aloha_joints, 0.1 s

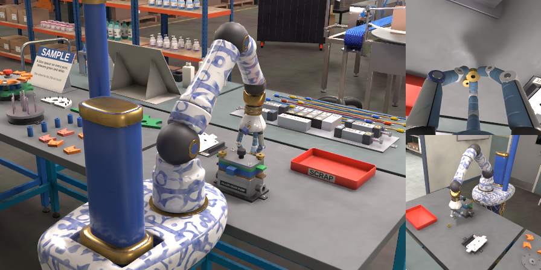R joints -2 41 11 93 -10 48 -59, 555 92 65, -1 0 -100, 23 97 0, 19, tips 0 -17 146, 14 8 145, -16 10 146. Torso joints 579. Base. Camera -877 -813 784, 73 57 -36, 62 -79 1
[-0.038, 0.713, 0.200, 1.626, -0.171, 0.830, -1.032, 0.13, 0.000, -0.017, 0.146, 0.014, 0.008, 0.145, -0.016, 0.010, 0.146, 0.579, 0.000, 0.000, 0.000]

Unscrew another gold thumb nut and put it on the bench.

[-0.120, 0.754, 0.086, 1.623, -0.085, 0.772, -0.659, 0.03, 0.000, -0.005, 0.140, 0.002, 0.002, 0.138, -0.001, -0.001, 0.137, 0.579, 0.000, 0.000, 0.000]
